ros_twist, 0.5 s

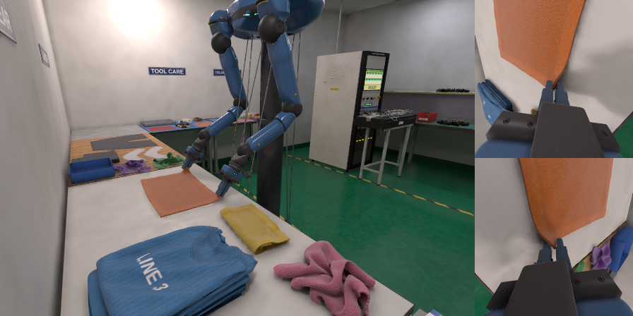R 346 -211 808, 60 0 -80, 80 0 60, 13. L 344 206 808, 60 0 -80, -80 0 -60, 9. Base. Camera 819 1080 1278, -52 -80 -29, -84 55 -1

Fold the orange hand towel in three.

right_twist: {linear: {x: -0.016, y: -0.004, z: 0.018}, angular: {x: 0.00, y: 0.03, z: 0.00}}
right_gripper: {position: 0.037}
left_twist: {linear: {x: -0.016, y: 0.003, z: 0.018}, angular: {x: -0.01, y: 0.03, z: 0.00}}
left_gripper: {position: 0.038}
cmd_vel: {linear: {x: 0.000, y: 0.000}, angular: {z: 0.000}}
